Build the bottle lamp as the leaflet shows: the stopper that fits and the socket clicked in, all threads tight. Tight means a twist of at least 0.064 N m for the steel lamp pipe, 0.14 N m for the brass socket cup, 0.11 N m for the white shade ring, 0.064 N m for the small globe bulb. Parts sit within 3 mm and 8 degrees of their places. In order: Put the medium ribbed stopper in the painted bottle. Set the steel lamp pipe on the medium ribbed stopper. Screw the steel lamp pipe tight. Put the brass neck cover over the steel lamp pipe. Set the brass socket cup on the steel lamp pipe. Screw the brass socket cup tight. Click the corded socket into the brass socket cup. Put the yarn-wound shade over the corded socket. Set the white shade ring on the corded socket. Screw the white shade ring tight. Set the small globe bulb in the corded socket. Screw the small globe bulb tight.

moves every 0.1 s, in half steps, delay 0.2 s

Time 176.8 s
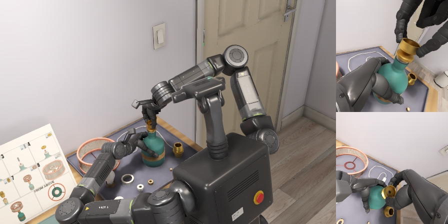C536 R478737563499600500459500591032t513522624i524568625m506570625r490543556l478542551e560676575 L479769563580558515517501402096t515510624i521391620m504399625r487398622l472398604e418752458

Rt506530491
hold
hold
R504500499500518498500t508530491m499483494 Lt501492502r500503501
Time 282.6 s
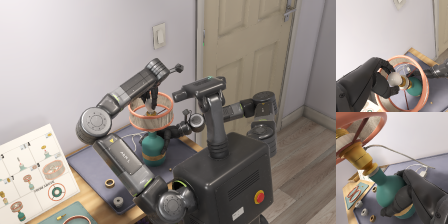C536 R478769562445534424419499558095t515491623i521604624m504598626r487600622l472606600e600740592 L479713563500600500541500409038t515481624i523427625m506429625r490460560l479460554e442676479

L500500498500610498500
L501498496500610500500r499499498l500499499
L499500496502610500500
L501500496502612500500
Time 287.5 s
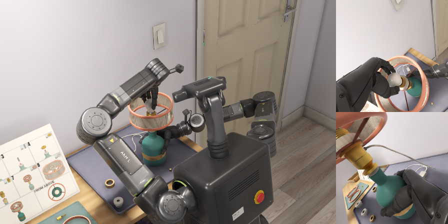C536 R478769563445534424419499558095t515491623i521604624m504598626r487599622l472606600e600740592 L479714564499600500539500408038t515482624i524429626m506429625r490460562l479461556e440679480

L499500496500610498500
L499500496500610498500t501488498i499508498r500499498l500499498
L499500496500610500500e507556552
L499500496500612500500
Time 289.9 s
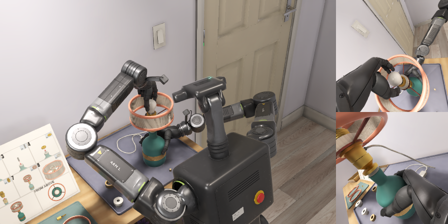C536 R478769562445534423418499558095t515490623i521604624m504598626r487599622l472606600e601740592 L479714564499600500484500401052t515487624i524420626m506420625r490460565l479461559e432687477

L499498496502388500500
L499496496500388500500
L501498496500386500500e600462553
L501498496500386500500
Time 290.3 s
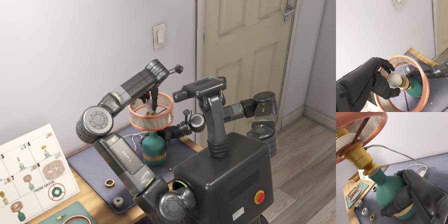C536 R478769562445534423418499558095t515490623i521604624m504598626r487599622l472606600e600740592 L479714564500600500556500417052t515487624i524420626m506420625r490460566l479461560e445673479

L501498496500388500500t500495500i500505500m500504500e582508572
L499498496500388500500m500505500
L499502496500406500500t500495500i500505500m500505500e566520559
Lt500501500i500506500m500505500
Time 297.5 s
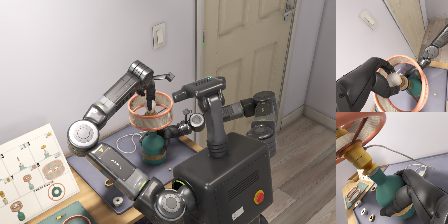C536 R478769563445534424419499558095t515491623i521604624m504598626r487599622l472606600e601740593 L479714564500600500497500400038t516482624i524430625m507430625r490459557l478459551e432687478

L497500497500512500500
hold
hold
L499500496500508500500
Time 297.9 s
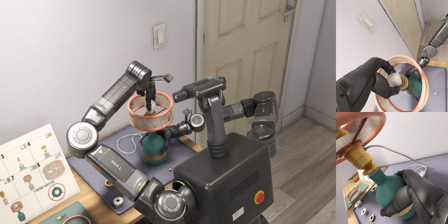C536 R478769563445534424419499558095t515491623i521604624m504598626r487599622l472606600e600740593 L479714564500600500491500400038t516483624i524430625m507430625r490458556l478459551e432689478

L499500496500514500500
L499500496500514500500
hold
hold
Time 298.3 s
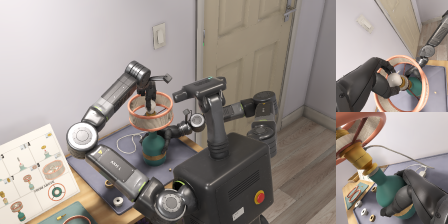C536 R478769563445534424419499558095t515491623i521604624m504598626r487599622l472606600e600739593 L479714564500600500486500401038t516483624i524430625m507430625r490458556l478459551e431690478

hold
L499500496500508500500
L499500496500514500500
L499500496500512500500
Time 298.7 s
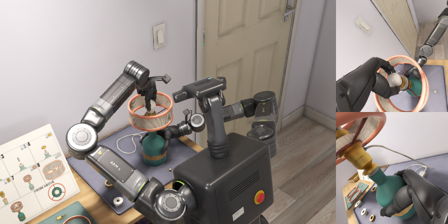C536 R478769563445534424419499558095t515491623i521604624m504598626r487599622l472606600e600739593 L479714564500600500483500402038t516483624i524430625m507430625r490458556l478459551e431690478

hold
hold
L499500496500508500500
L499500496500516500500
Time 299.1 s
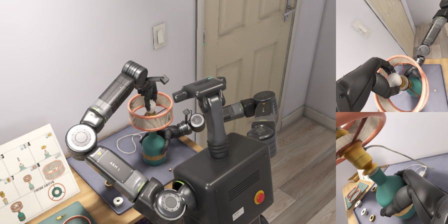C536 R478769563445534424419499558095t515491623i521604624m504598626r487599622l472606600e600739593 L479714564500600500476500403038t516483624i524430625m507430625r490458556l478459551e430692479

Rt499504501m501494500r500497500
Lt497488498m500505499r499499500
L499500496500502500500
hold
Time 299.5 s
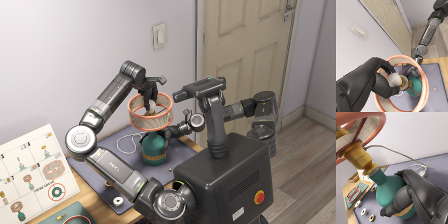C536 R478769563445534424419499558096t515490623i521604624m504598626r487599622l472606600e600739593 L479714564500600500470500405038t517483624i524430625m507430625r490458556l478459551e430693479

hold
Rt499502500i500498500m500497500r500498500 L499500496500494500500t499494499i499504499m500503499
R499498496t500500499i500499500m500499500r500499500 L499500496500490500500t501500500i500501500m500501500
R499496496t500499500i500501500m500501500r500501500l500501499 L499498496500492500500t500501500i500499500m500499500
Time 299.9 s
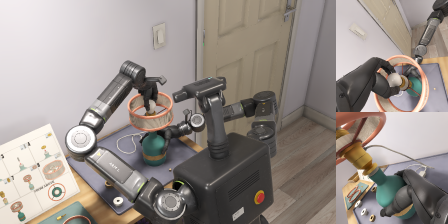C536 R478769563445534424419499558096t515490623i521604624m504598626r487599622l472606600e600739593 L479714564500600500470500405038t516483624i524430625m507430625r490457556l478459551e430693479

R500496498t500498500i500503500m500502500r500502500l500502499 L499496496t500501500i500498500m500498500
Rt500498501i500503500m500503500r500503500l500503498 Lt500502500i500498500m500498500
R502496500t501499500i500502500m500503500r500503500l500503498 L499490496t500503500i500498500m500498500
R505494503t501496499i500504498m500508499r500508499l500508494 L499466496t500506500i499490500m500491500r500502503l500500502
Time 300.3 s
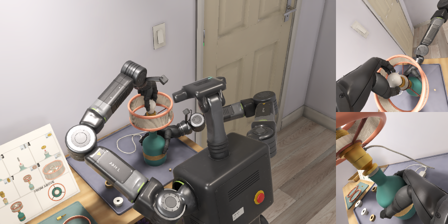C536 R478769563445534423418499558096t514486622i521608623m504599625r487601622l472608599e601739593 L479714564500600500474500403042t516484624i524427626m507427625r490457556l478459551e430692479

R510490510t501492496i501510494m500513496r500513495l499510491 L496442491500498500500t499503500i499490500r500501503l500501503
R519484522t501491494i501511491m500513494r500512494l499509492 L484434467500492500500t499501500i499492499m500494500r500502507l501502506e505468476
R529482537t501494495i501510492 L470446439500486500500i500499500m500499500e488472447
R532478544t500500499i500500498l500502498 L454470412500482500500i500502500r500500504l500500503e468490421
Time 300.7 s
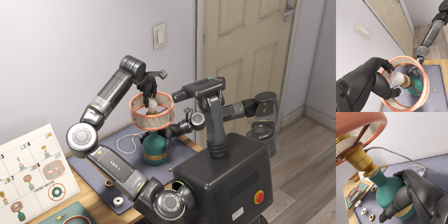C536 R480768564445534423418499558096t515477619i521614621m504610623r487612619l471617593e602740592 L478707563500600500475500403056t516489624i524417626m507419626r490458559l478459554e432690479

R532478544t500502501i500497502l500499501 L446496397500480500500r500500502l500500502e459506407
R527480539t500503501i500496503l501497503 L441510390500478500500r500500502
R525480529502500500500l501497503 L444516387500478500500
R532472515511498493500l501496503 L446518387500476500500l501500501
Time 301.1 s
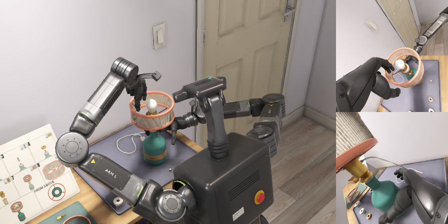C536 R486764573445534424419499558096t515476617i521617617m504616619r487616616l471619590e609741590 L469703546500600500487500401055t515488624i524418626m507418626r490459564l478461558e427687465

R542454505522496487500t501501500l500496503 L446520387498476500500
R556436496533494480500 L446518389498478500500e484534391
R570426493540494477500 L444520387498478498500e491538387
R578420491545494473500t499500500l500499501 L445520393500480500500e500540391
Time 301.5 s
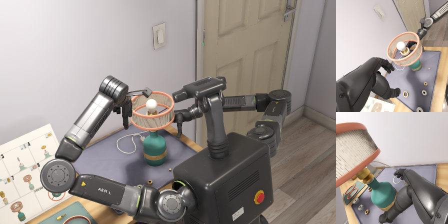C536 R493758577449544426417498556096t516478617i521616618m504616619r487616615l472614595e614735588 L458707525500600500503501400055t515488624i524418626m507418626r490459566l479461559e420693444

R580418492547494473500 L449518399500480500500
R583416494549494471500l500500501 L453516410498482500500
R583416494549492471500 L460512423498484500500
R582416490549492471500t500499500 L468510438498488500500
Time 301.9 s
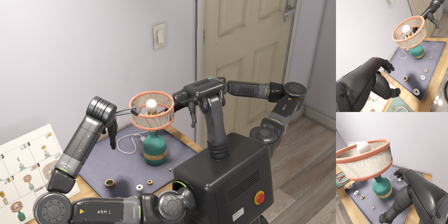C536 R509744576461572443415496553096t515479617i521616618m504616619r487616615l472613596e625724583 L448711504500600501518501402055t515488624i524418626m507419626r490459566l479461559e419701422

R579418488547492471500 L475508452500490500500
R579420488547492471500 L485504471
R575424489545492473500
R565434490540492477500e495466497 L502498498498500500500
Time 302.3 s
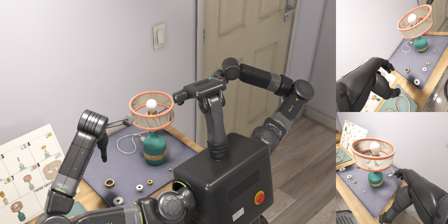C536 R525729576479593469413496549096t515478617i521616618m504616619r487616615l472613596e629719579 L442713493500600501526501403055t515488624i524418626m507419626r490459566l479461559e421709410

R556444492532492478500 L502498502
R545456492525494482500
R536464494519494485500
R521478495512496491500
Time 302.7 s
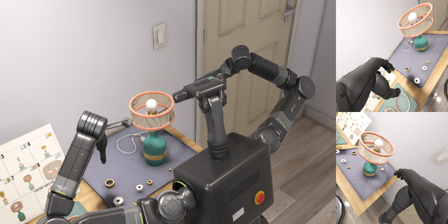C536 R538717576494600493410498544096t515478617i521616618m504616619r487616615l472613596e628713579 L441713492500600500526500403055t515488624i524418626m507419626r490459566l479461559e422709409

hold
hold
R500498500500500500500
hold
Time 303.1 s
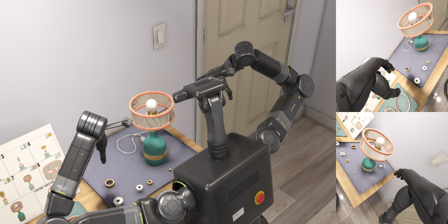C536 R542714575499600500410499543096t515478617i521616618m504616619r487616615l472613596e627711579 L441713492500600500526500403055t515488624i524418626m507419626r490459566l479461559e422709409

hold
hold
L502498500
hold
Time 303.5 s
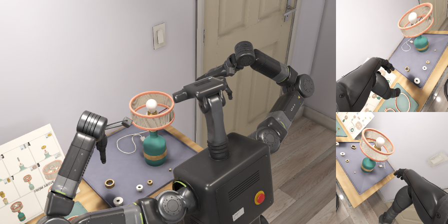C536 R542714575499600500410499543096t515478617i521616618m504616619r487616615l472613596e627711579 L441713492500600500526500403055t515488624i524418626m507419626r490459566l479461559e422709409

hold
hold
hold
hold
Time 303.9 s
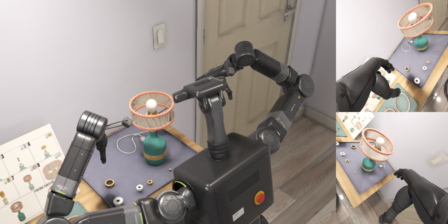C536 R542714575499600500410499543096t515478617i521616618m504616619r487616615l472613596e627711579 L442713492500600500526500403055t515488624i524418626m507419626r490459566l479461559e422709409

done
